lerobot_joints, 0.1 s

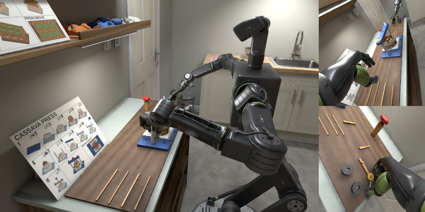R joints 87 77 -118 76 133 -33 -58, 469 -490 19, 1 0 -100, 87 50 0, 22, tips 17 22 106, 17 73 108, 6 44 74, -10 40 66, -21 39 59. L joints 123 95 -115 113 124 -58 -44, 391 332 238, 15 -21 -97, -56 79 -26, 35, tips 15 -22 124, 24 -72 125, 6 -72 125, -10 -40 66, -21 -39 60. Torso joints 431. Base. Camera 164 1076 699, 24 -88 -40, -96 -27 0
{"right_j1.pos": 87.3, "right_j2.pos": 77.0, "right_j3.pos": -117.6, "right_j4.pos": 76.4, "right_j5.pos": 133.1, "right_j6.pos": -33.0, "right_j7.pos": -58.3, "right_grip.pos": 22, "right_thumb_x.pos": 16.9, "right_thumb_y.pos": 21.7, "right_thumb_z.pos": 106.5, "right_index_x.pos": 16.8, "right_index_y.pos": 72.8, "right_index_z.pos": 107.9, "right_middle_x.pos": 6.1, "right_middle_y.pos": 43.6, "right_middle_z.pos": 74.1, "right_ring_x.pos": -9.7, "right_ring_y.pos": 40.0, "right_ring_z.pos": 65.7, "right_little_x.pos": -21.2, "right_little_y.pos": 39.2, "right_little_z.pos": 59.2, "left_j1.pos": 123.0, "left_j2.pos": 95.5, "left_j3.pos": -114.7, "left_j4.pos": 113.1, "left_j5.pos": 124.2, "left_j6.pos": -57.8, "left_j7.pos": -44.0, "left_grip.pos": 37, "left_thumb_x.pos": 15.0, "left_thumb_y.pos": -21.7, "left_thumb_z.pos": 124.1, "left_index_x.pos": 23.9, "left_index_y.pos": -72.0, "left_index_z.pos": 125.3, "left_middle_x.pos": 6.4, "left_middle_y.pos": -72.2, "left_middle_z.pos": 125.5, "left_ring_x.pos": -9.9, "left_ring_y.pos": -40.1, "left_ring_z.pos": 65.6, "left_little_x.pos": -21.4, "left_little_y.pos": -39.1, "left_little_z.pos": 59.7, "t1.pos": 431.1, "forward.pos": 0.0, "left.pos": 0.0, "turn_left.pos": 0.0}

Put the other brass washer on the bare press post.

{"right_j1.pos": 85.7, "right_j2.pos": 76.5, "right_j3.pos": -117.1, "right_j4.pos": 75.7, "right_j5.pos": 134.5, "right_j6.pos": -32.2, "right_j7.pos": -59.7, "right_grip.pos": 15, "right_thumb_x.pos": 16.9, "right_thumb_y.pos": 26.6, "right_thumb_z.pos": 106.5, "right_index_x.pos": 16.8, "right_index_y.pos": 67.9, "right_index_z.pos": 107.9, "right_middle_x.pos": 6.1, "right_middle_y.pos": 43.6, "right_middle_z.pos": 73.6, "right_ring_x.pos": -10.1, "right_ring_y.pos": 40.3, "right_ring_z.pos": 65.1, "right_little_x.pos": -20.7, "right_little_y.pos": 38.4, "right_little_z.pos": 58.6, "left_j1.pos": 123.0, "left_j2.pos": 95.4, "left_j3.pos": -114.7, "left_j4.pos": 113.1, "left_j5.pos": 124.2, "left_j6.pos": -57.8, "left_j7.pos": -44.0, "left_grip.pos": 37, "left_thumb_x.pos": 14.8, "left_thumb_y.pos": -21.5, "left_thumb_z.pos": 124.6, "left_index_x.pos": 23.7, "left_index_y.pos": -72.7, "left_index_z.pos": 125.7, "left_middle_x.pos": 6.4, "left_middle_y.pos": -72.2, "left_middle_z.pos": 125.5, "left_ring_x.pos": -9.9, "left_ring_y.pos": -40.2, "left_ring_z.pos": 65.7, "left_little_x.pos": -20.7, "left_little_y.pos": -39.1, "left_little_z.pos": 58.9, "t1.pos": 431.1, "forward.pos": 0.0, "left.pos": -0.1, "turn_left.pos": 0.0}
